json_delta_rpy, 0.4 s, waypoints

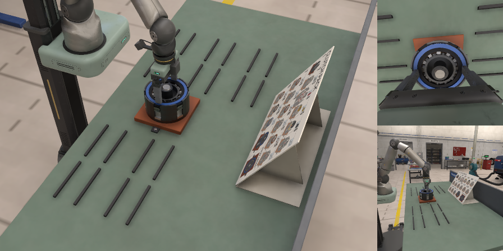R 468 -182 108, 0 0 -100, 0 100 0, 110. Base. Camera 1007 -1242 1178, -28 63 -73, 92 39 -1

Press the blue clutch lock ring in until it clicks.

{"arm": {"position": {"x": 0.0, "y": 0.0, "z": 42.1}, "rotation": {"roll": 0.2, "pitch": -0.1, "yaw": 0.0}}, "base": {"forward": 0.0, "left": -0.2, "turn_left": 0.0}}
